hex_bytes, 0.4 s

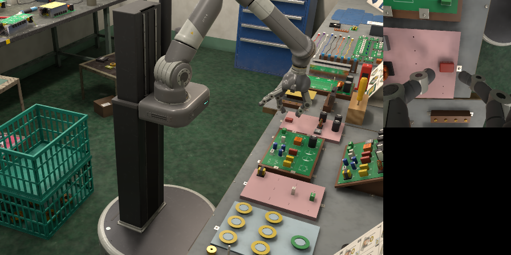R 446 814 1616, -3 100 2, -91 -3 41, 41, tips 0 -33 176, 30 125 157, 0 30 178, -30 122 159. Base. Camera 881, 2 49 87, 100 -3 0

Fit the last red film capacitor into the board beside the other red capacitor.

82880681680A51E7F3BBD800800800800800800800800800800800800800800800
